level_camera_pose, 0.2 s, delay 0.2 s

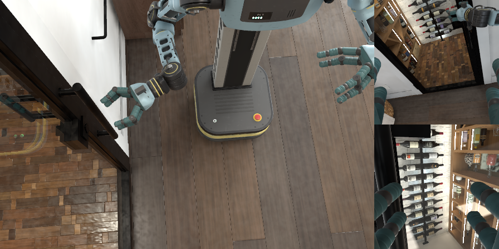R -240 1024 359, -85 9 -52, 52 0 -85, 70, tips 19 -43 131, 19 43 131, -19 43 131, -19 -43 131. L 356 827 387, -90 36 -24, -10 37 92, 112, tips 19 66 131, 19 -66 131, -19 -66 131, -19 66 131. Camera 2159, -1 95 30, 100 1 0
R440756340415509448552500415070t500500500i500500500m500500500r500500500 L589707347410536476490537592112t500500500i500500500m500500500r500500500

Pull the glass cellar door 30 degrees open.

R436759351405509472529500404070
